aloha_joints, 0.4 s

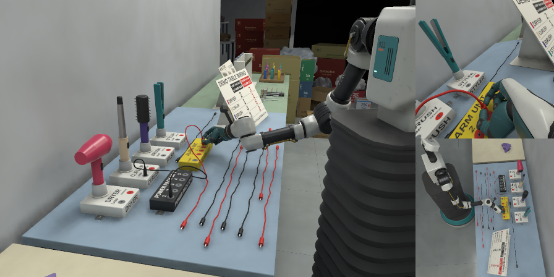R joints 0 26 74 -38 -40 145, 491 -524 857, 80 -8 -59, -8 -100 2, 2, tips 18 34 107, 19 57 107, 6 45 62, -10 43 56, -22 42 51. Torso joints 415. Base. Camera 628 855 1379, -11 -93 -34, -99 12 0
[0.007, 0.446, 1.288, -0.663, -0.705, 2.532, 0.02, 0.018, 0.034, 0.107, 0.019, 0.057, 0.107, 0.006, 0.045, 0.062, -0.010, 0.043, 0.056, -0.022, 0.042, 0.051, 0.415, 0.000, 0.000, 0.000]

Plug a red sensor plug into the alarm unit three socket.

[0.008, 0.444, 1.277, -0.669, -0.698, 2.540, 0.00, 0.020, 0.049, 0.099, 0.022, 0.044, 0.099, 0.006, 0.044, 0.063, -0.010, 0.043, 0.056, -0.021, 0.041, 0.051, 0.415, 0.000, 0.000, 0.000]
